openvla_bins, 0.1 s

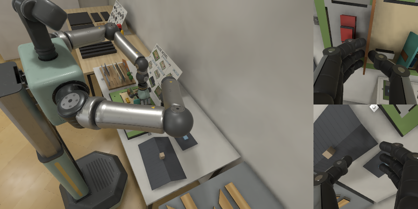R 37 120 1031, -7 67 74, 26 -70 66, 49, tips 0 -34 145, 23 32 146, 0 33 147, -23 33 147. L -89 6 1214, -2 74 67, -47 -60 65, 5, tips 0 13 145, 23 -9 147, 0 -9 148, -23 -10 147. Base. Camera 995, 7 -68 -73

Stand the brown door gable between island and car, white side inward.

128 128 128 128 128 128 99 128 128 128 128 128 128 128 128 128 128 128 128 128 122 123 129 130 129 50 128 130 128 128 125 128 128 125 128 128 125 128 128 128 128
